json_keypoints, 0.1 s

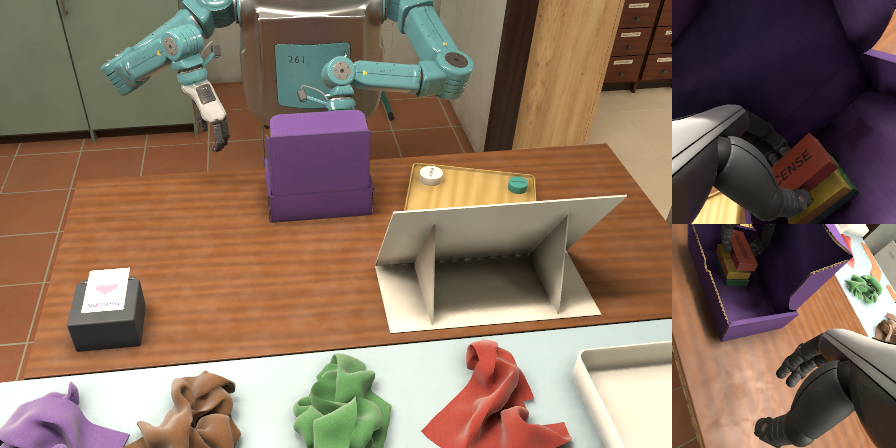R 470 -243 986, -22 -14 -97, 80 54 -26, 50, tips 15 14 124, 22 79 125, 4 79 125. L 531 45 918, -1 0 -100, -100 -7 1, 37, tips 15 -20 124, 21 -71 125, 4 -71 125. Base. Camera 1879 -30 1866, -77 4 -63, 5 100 0
{"right": {"points": [496.2, -226.4, 1102.3, 442.1, -262.3, 995.4, 498.4, -224.6, 977.3], "thumb": [15.0, 14.3, 124.2], "index": [21.5, 79.4, 125.4], "middle": [4.1, 79.5, 125.2]}, "left": {"points": [532.4, 44.2, 1038.3, 502.9, 42.6, 918.6, 559.4, 46.7, 918.0], "thumb": [14.8, -19.5, 124.1], "index": [21.3, -71.0, 125.1], "middle": [4.4, -71.3, 125.2]}, "base": [0.0, 0.0, 0.000]}

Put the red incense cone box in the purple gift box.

{"right": {"points": [495.9, -226.3, 1102.4, 441.8, -262.2, 995.5, 498.2, -224.4, 977.4], "thumb": [15.1, 14.0, 124.3], "index": [21.6, 79.5, 125.3], "middle": [4.2, 79.3, 125.2]}, "left": {"points": [533.2, 46.4, 1024.3, 511.8, 44.9, 904.4, 553.4, 47.8, 904.2], "thumb": [15.4, -35.6, 121.1], "index": [20.8, -61.5, 123.0], "middle": [3.8, -65.6, 123.9]}, "base": [-0.1, 0.0, 0.000]}
